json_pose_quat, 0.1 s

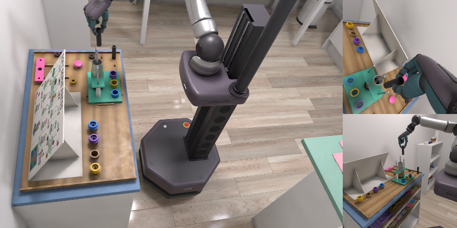R 512 -88 327, 0 -1 -100, 82 57 -1, 6, tips 16 31 124, 17 59 126, 6 45 63, -10 43 56, -22 42 51. Base. Camera 546 880 1116, -25 -55 -79, -97 19 17
{"arm": {"position": [0.512, -0.088, 0.327], "rotation": [0.000, 0.462, 0.887, -0.004], "gripper": 0.006, "thumb": [0.016, 0.031, 0.124], "index": [0.017, 0.059, 0.126], "middle": [0.006, 0.045, 0.063], "ring": [-0.010, 0.043, 0.056], "little": [-0.022, 0.042, 0.051]}, "base": [0.000, 0.000, 0.000]}

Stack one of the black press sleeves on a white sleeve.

{"arm": {"position": [0.519, -0.028, 0.338], "rotation": [0.000, 0.462, 0.887, -0.002], "gripper": 0.000, "thumb": [0.019, 0.048, 0.119], "index": [0.019, 0.043, 0.120], "middle": [0.006, 0.044, 0.063], "little": [-0.021, 0.042, 0.051]}}
